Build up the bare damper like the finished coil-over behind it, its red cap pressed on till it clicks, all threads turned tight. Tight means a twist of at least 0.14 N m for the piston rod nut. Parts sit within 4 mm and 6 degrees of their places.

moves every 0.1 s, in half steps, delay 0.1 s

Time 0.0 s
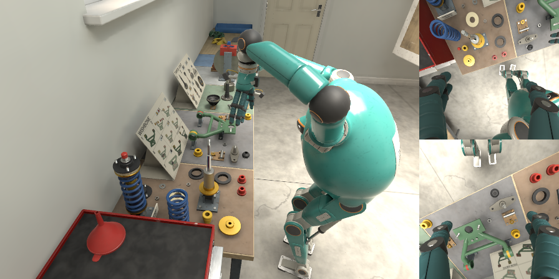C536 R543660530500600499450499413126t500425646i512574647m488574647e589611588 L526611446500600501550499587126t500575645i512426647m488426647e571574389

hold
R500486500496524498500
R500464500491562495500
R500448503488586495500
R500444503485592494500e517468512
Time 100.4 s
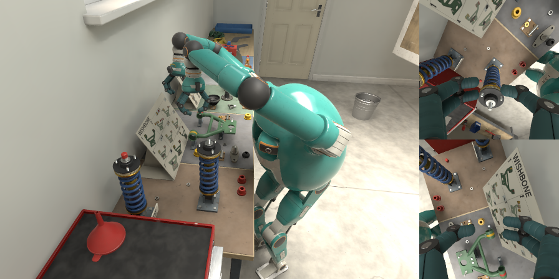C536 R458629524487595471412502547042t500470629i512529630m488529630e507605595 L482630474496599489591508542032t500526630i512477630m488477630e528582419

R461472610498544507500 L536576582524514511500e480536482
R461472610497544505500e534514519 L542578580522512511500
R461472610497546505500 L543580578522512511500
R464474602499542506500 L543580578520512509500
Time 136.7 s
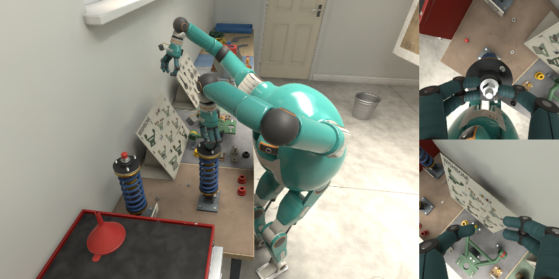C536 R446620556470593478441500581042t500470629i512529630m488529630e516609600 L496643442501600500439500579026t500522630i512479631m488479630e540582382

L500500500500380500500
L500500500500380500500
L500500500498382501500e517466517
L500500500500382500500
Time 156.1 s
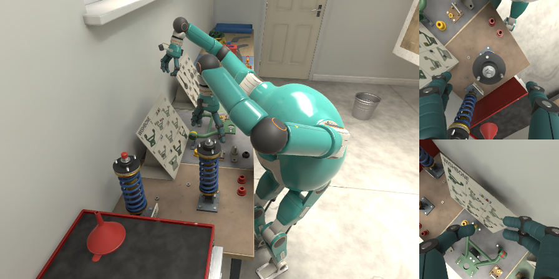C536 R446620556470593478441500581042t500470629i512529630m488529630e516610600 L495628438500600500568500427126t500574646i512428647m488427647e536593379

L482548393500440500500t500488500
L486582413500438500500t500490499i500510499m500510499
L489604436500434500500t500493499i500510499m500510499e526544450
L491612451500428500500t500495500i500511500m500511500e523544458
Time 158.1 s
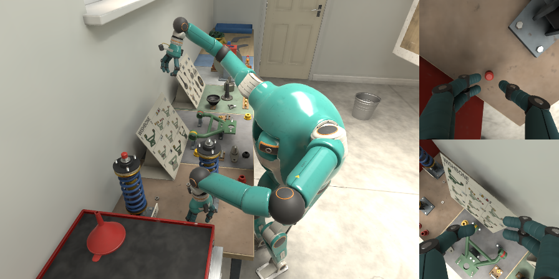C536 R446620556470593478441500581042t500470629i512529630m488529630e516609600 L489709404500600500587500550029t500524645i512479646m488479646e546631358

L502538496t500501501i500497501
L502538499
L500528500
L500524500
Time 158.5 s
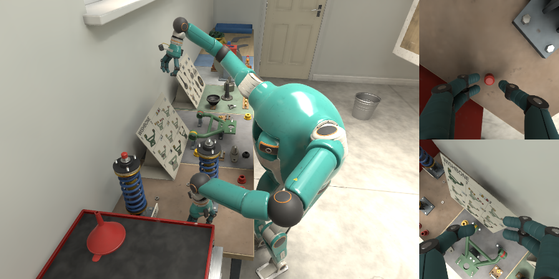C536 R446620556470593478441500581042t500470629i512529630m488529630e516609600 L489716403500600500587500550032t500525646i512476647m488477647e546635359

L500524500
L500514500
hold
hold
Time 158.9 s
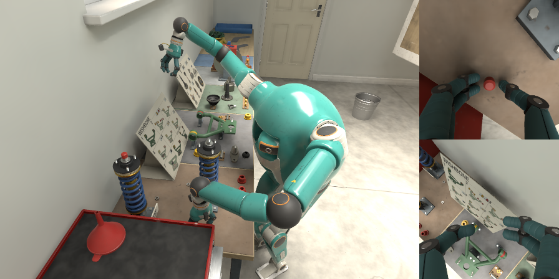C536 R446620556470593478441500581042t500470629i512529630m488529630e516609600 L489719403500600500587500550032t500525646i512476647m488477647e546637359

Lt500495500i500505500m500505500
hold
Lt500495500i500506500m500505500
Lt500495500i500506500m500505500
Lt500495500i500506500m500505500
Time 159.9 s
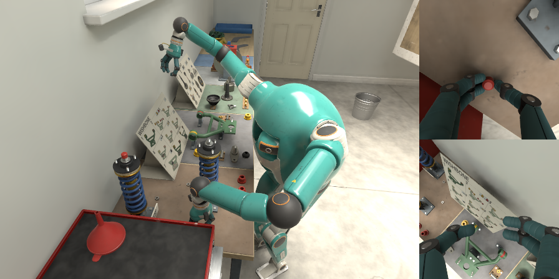C536 R446620556470593478441500581042t500470629i512529630m488529630e516609600 L489719403500600500587500550014t500517646i512486647m488486647e546637359

Lt500489495i500508497m500508497
Li500508497
Lt500490496m500508497
Li500509497
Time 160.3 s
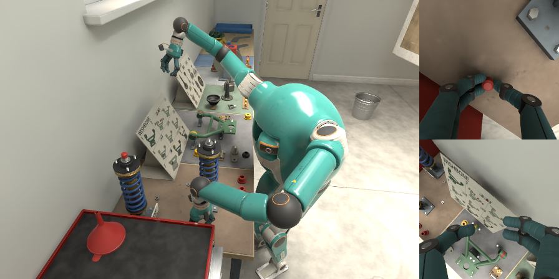C536 R446620556470593478441500581042t500470629i512529630m488529630e516609600 L489719403500600500587500550011t500515645i512486646m488486646e546637359

hold
L500492500
L500476500
L500444500
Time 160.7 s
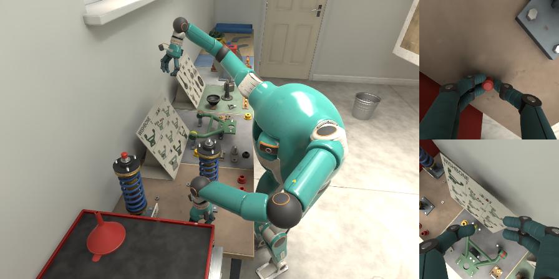C536 R446620556470593478441500581042t500470629i512529630m488529630e516609600 L489717403500600500587500550011t500515645i512487646m488486646e546636359

L501408502
L503386503
L502380506502504499500
L502380506502506499500
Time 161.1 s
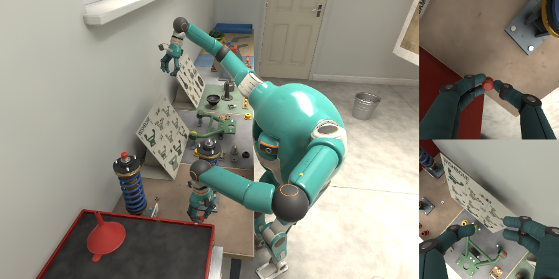C536 R446620556470593478441500581042t500470629i512529630m488529630e516609600 L490694404500600500587500549011t500515645i512487646m488486646e548624357

L504378505500508500500e508432501
L505378506500508500500
L504380507502506499500
L504382507502506499500
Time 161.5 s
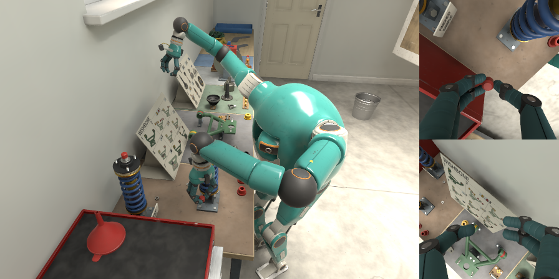C536 R446620556470593478441500581042t500470629i512529630m488529630e516609600 L490668405500600501590500544011t500515645i512487646m488486646e549611357

L504382507500506500500
L506382511499508498500
L510382518499508498500e496442524
Re500506500 L518392534500508500500e497436528
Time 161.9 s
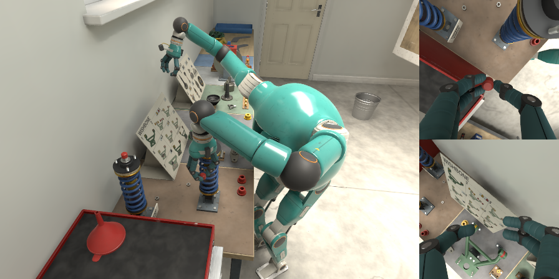C536 R446620556470593478441500581042t500470629i512529630m488529630e516609600 L492642407500600500592500540011t500515645i512487646m488486646e549599361

L529408554500506500500e502430534
L541438575499506498500e498444535
L549466594500506500500e491458536
L542496580
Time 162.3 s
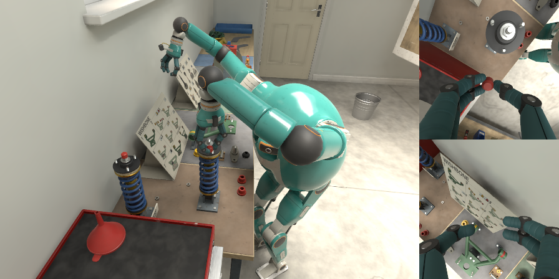C536 R446620556470593478441500581042t500470629i512529630m488529630e516610600 L500628423500600500594500535011t500515645i512487646m488486646e549587369

L519500539
hold
L499502498
hold
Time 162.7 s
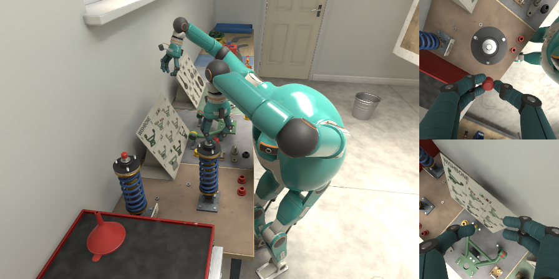C536 R446620556470593478441500581042t500470629i512529630m488529630e516610600 L502628428500600500594500535011t500515645i512487646m488486646e548586370

hold
L490500529t500488495i500511496m500511496
L479500556t500479490i500518492m500518492
L472500570t500472484i500523488m500524488
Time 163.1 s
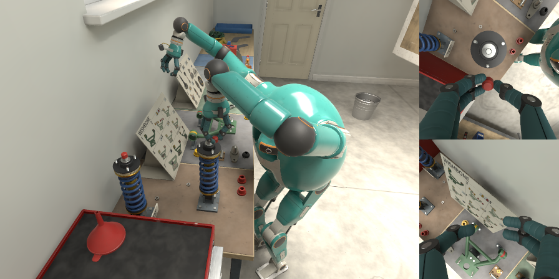C536 R446620556470593478441500581042t500470629i512529630m488529630e516610600 L500628434500600500594499535010t500514645i512487646m488487646e544586375

L474500566
L485506541t500472484
L495516512
L500520497
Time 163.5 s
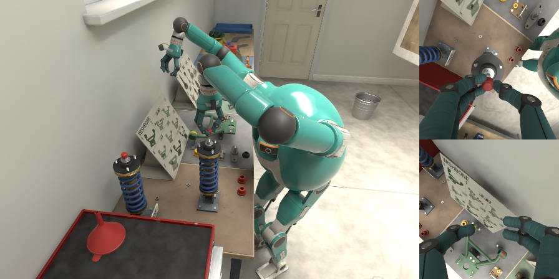C536 R446620556470593478441500581042t500470629i512529630m488529630e516610600 L497629443501600500594499535009t500514644i512488646m488487646e538586382

L500520497e501504494
L500518500e502500496
L500518500
L500520500
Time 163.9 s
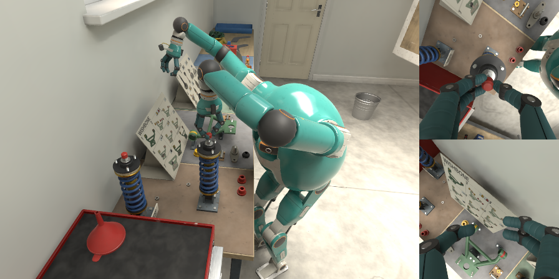C536 R446620556470593478441500581042t500470629i512529630m488529630e516609600 L497633443500600500594500535009t500514644i512488646m488487646e538587381

L500522500
L500522500
L500522500
L500528500
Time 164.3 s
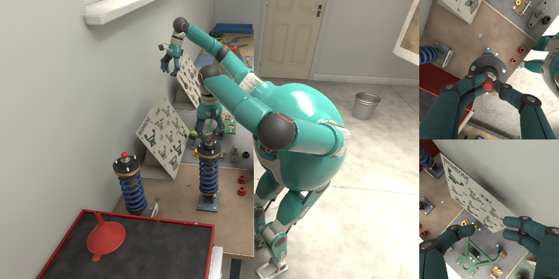C536 R446620556470593478441500581042t500470629i512529630m488529630e516609600 L497636443500600500594500535009t500514644i512488645m488487645e538588380

L500534500
L498532501
hold
L499524498
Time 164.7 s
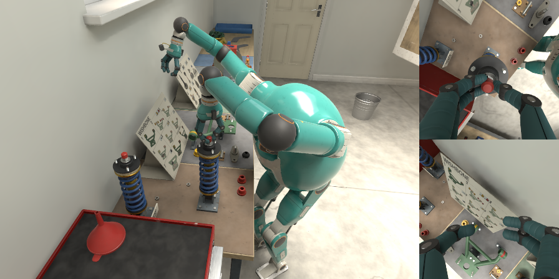C536 R446620556470593478441500581042t500470629i512529630m488529630e516609600 L497637443499600501594501535008t500513644i512488644m488487645e538589380

L500516500
L500510500
L500506500
L500506500
L498506501
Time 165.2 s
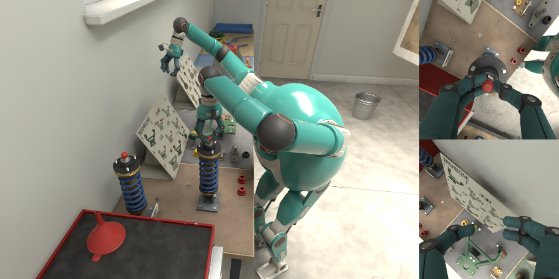C536 R446620556470593478441500581042t500470629i512529630m488529630e516610600 L497637443500600500594500535009t500513644i512488645m488487645e537589380

hold
hold
L500502500
L500500500
L500496500
L500494500
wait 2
L500494500t500479490i500518493m500518493
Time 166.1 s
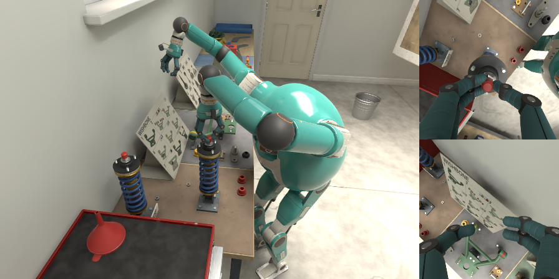C536 R446620556470593478441500581042t500470629i512529630m488529630e516610600 L497636443500600500594499535009t500513644i512488646m488487646e537588380

Lt500493497i500506498m500506498
L500494500t500501500i500499500m500499500
L500490500t500502500i500498500m500498500
L500464500t500502499i500497499m500497499
L506440498t500503499i500497499m500497499
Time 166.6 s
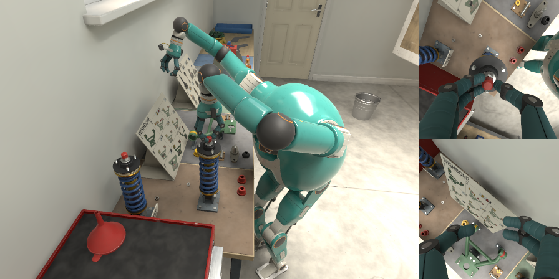C536 R446620556470593478441500581042t500470629i512529630m488529630e516609600 L497633443500600501594499535015t500516644i512485646m488484646e538587381

L532436495t500513501i500487500m500488500e526464500
L560442488t500521502i500479501m500480501
L583452481t500518501i500481501m500482501
L587464480t500511500
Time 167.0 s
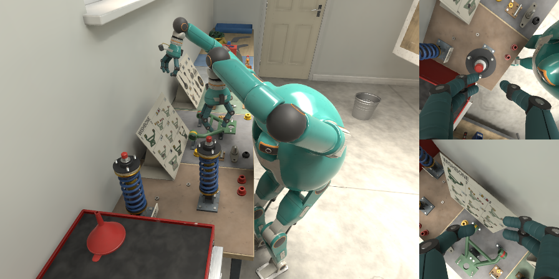C536 R446620556470593478441500581042t500470629i512529630m488529630e516610600 L508620441500600500594500535050t500534646i512468647m488467647e545580378

L554482487t500505500
L517496496
L500502500499502498500
Lm500499500
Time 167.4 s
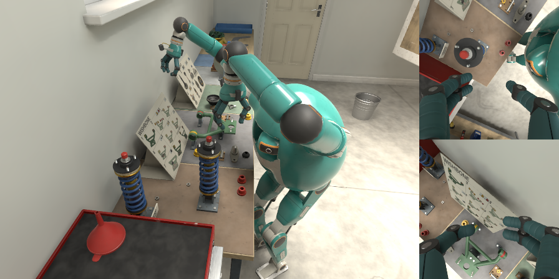C536 R446620556470593478441500581042t500470629i512529630m488529630e516610600 L515617439500600500594500534059t500539646i512463647m488463647e549579375

L500500500500500500500
hold
hold
hold
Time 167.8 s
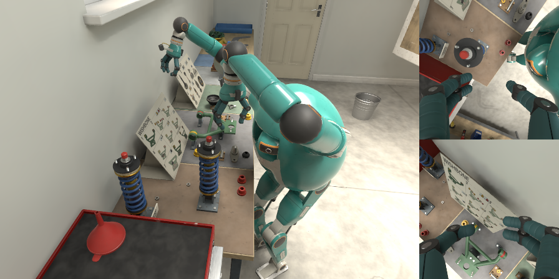C536 R446620556470593478441500581042t500470629i512529630m488529630e516610600 L515617439500600500594500534059t500539646i512463647m488462647e549579375

hold
hold
hold
hold
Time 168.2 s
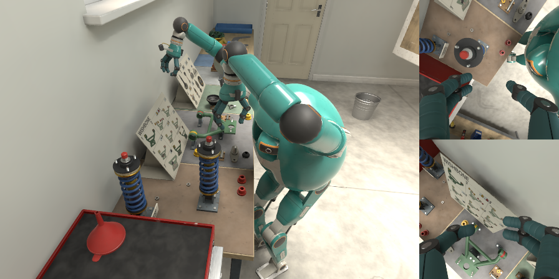C536 R446620556470593478441500581042t500470629i512529630m488529630e516610600 L515617439500600500594500535059t500539646i512463647m488462647e549579375

hold
hold
hold
hold
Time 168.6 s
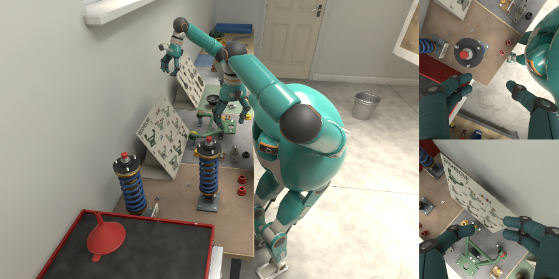C536 R446620556470593478441500581042t500470629i512529630m488529630e516610600 L515617439500600500594500535059t500539646i512463647m488462647e549579375

done
